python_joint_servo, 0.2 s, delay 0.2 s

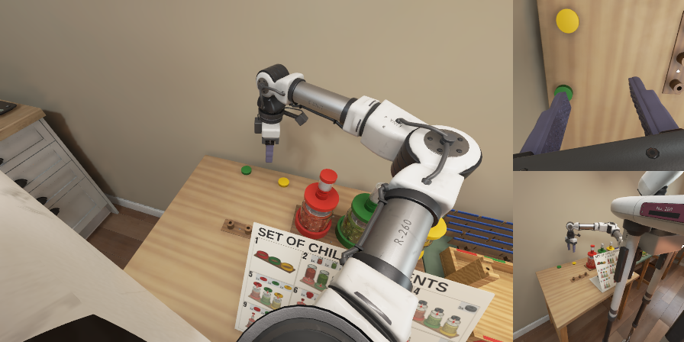R joints 16 102 -91 92 -78 89 -43, 711 277 207, 0 0 -100, -88 -48 0, 60. Torso joints 679. Base. Camera 239 41 670, 59 35 -73, 51 -86 0
arm.servo_j([0.281, 1.773, -1.585, 1.605, -1.368, 1.548, -0.750])
arm.gripper.move(0.060)
torso.move(0.679)
base.move(0.000, 0.000, 0.000)

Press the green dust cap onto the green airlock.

arm.servo_j([0.027, 1.629, -1.686, 1.300, -1.488, 1.468, -1.245])
